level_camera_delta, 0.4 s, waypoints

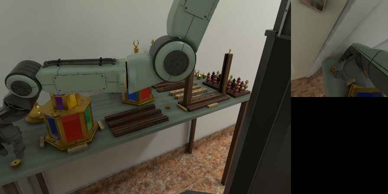R -399 370 398, 0 100 0, -98 0 21, 20, tips 19 29 149, 20 83 150, 8 52 90, -13 49 79. Base. Camera 423, 0 43 90, 100 1 0

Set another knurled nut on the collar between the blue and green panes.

R500535501500500501501t500500500i500500500m500500499r500500500 B500500500
